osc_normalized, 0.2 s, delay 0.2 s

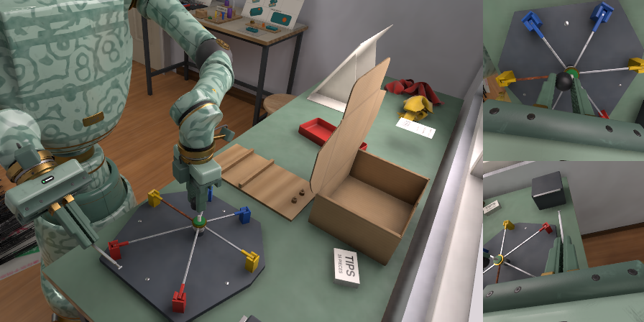R 495 -249 159, 82 0 -57, 0 -100 -1, 3. L 526 -23 96, 2 1 -100, 94 -33 1, 26. Base. Camera 863 -413 596, -42 68 -60, 81 58 9

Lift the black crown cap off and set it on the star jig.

[0.000, 0.000, 0.000, 0.000, 0.000, 0.000, 1.00, -0.139, 0.076, -0.095, -0.001, 0.004, -0.207, 1.00, 0.000, 0.000, 0.000]
